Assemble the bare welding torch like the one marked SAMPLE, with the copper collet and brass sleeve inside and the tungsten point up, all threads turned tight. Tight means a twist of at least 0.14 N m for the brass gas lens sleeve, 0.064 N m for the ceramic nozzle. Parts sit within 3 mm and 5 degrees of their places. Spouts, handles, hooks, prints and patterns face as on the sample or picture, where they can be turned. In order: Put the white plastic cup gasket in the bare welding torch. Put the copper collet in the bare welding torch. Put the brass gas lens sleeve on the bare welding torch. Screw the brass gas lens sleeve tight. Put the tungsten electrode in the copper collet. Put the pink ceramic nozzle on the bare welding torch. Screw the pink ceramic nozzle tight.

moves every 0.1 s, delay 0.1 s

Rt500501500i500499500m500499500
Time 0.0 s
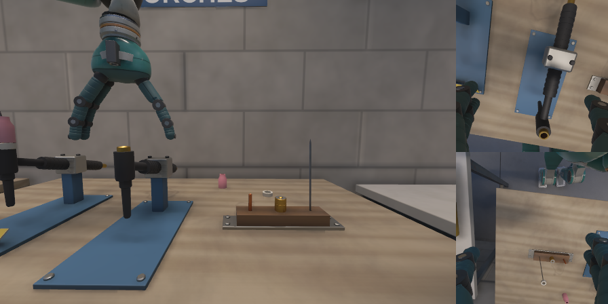C505 R550464285499600500401499485126t500425646i512574647m488574647e613417245 L454499332499600500599501515126t500575645i512426647m488426647e400451283

Rt500509500i500491500m500491500 L498493500
Rt500512500i500488500m500488500 L495482500
Rt500511500i500489500m500489500 L489470501
Rt500508499i500490499m500490499 L482463502
Rt500507500i500489500m500489500 L474463502
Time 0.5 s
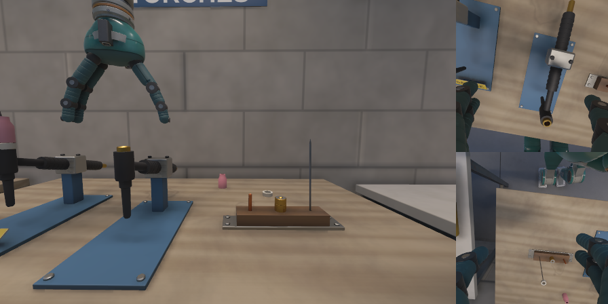C505 R550464285499600500401499485107t500437646i512561647m488561647e613417245 L451490332499600500599501515126t500575645i512426647m488426647e400448282

Rt500506500i500489500m500489500 L466469503e492480486
Rt500506500i500488500m500488500 L458479504e488482483
Rt500507500i500489500m500489500 L454488504e485495486
Rt500508500i500489500m500489500 L452495505e484502487
Rt500508500i500488500m500488500 L452499505
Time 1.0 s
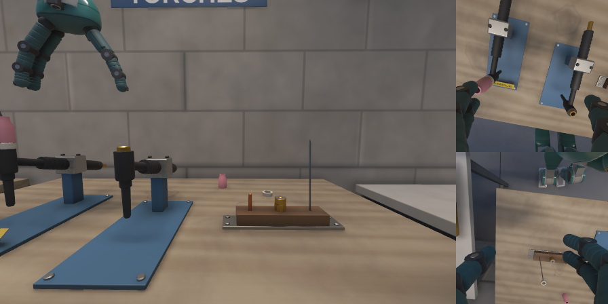C505 R550464285499600500401499485078t500448646i512543647m488543647e613417245 L427477334500600500599500515126t500575645i512426647m488426647e392442273

Rt500508500i500488500m500488500 L452500505
Rt500509500i500488500m500488500 L453501504
Rt500509500i500495500m500495500 L461501503
Rt500509500i500495500m500495500 L472501503
Rt500512500i500496500m500496500 L484500502
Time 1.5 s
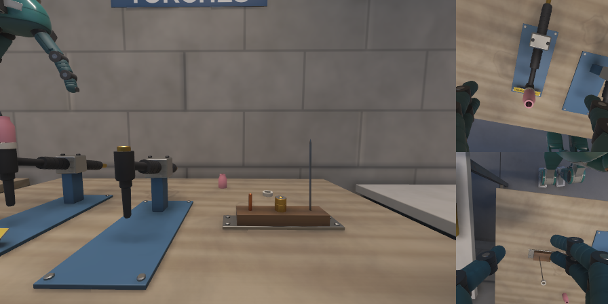C505 R550464285499600500401499485053t500461646i512531647m488531647e613417245 L405477337500600500599500515126t500575645i512426647m488426647e387443269

Rt500505500i500499500m500499500 L494500501
Rt500507498i500492498m500492498
Rt500504500i500499500m500499500
Rt500507499i500495499m500495499
Rt500503501i500502501m500502501
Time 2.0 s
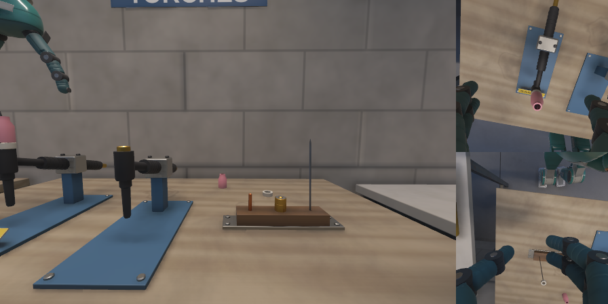C505 R550464285499600500401499485038t500471645i512525646m488525646e613417245 L403477337500600500599500515126t500575645i512426647m488426647e387444269

R501500500t500501500
R503499500500501501500
R505499500501501501500i500501500m500501500e505503497
R506498501501501502500e506503495
R507498501501501502500e507506495
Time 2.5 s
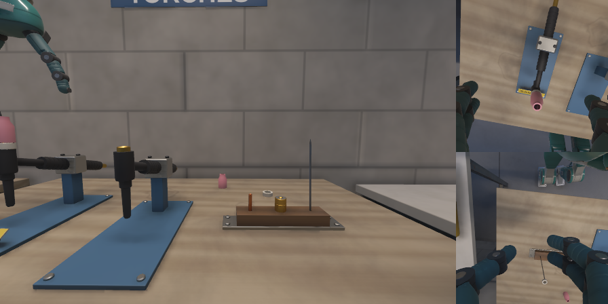C505 R551464285498600501401498486038t500472645i512527647m488527647e614418245 L403477337500600500599500515126t500575645i512426647m488426647e387444269

R508498500501501503500e509508495
R510498500501501503500e511510495
R511499500501501503500e511510495
R511500501501501504500e512512496
R510500501501501504500e513514497
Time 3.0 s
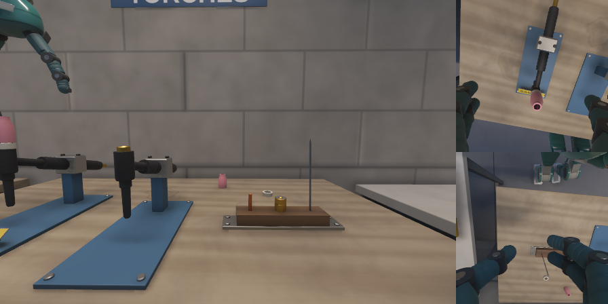C505 R557463285491600503401491488038t500472645i512527647m488527647e621424242 L403477337500600500599500515126t500575645i512426647m488426647e387444269

R510501501500500504500e513515499 L500500500
R510501500500499505500e512517500
R508502500500499505500e512517502
R507503501500498504500e511518505
R505504501500497504500e510517507
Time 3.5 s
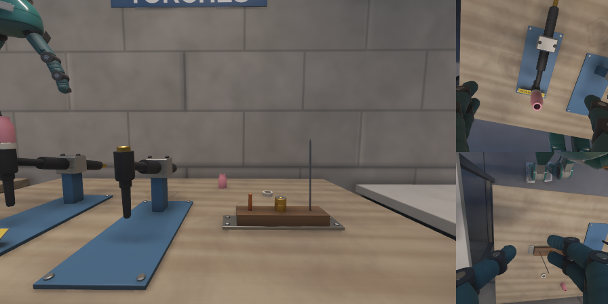C505 R561463285483598503402483487038t500472645i512527647m488527647e627432242 L403477337500600500599500515126t500575645i512426647m488426647e387444269

R503505501499496504500e509517509
R501504501499494504500e507516512
R499505502499493503500e505516515
R497505502500493502500e503514517
R495505501500493501500e501513519
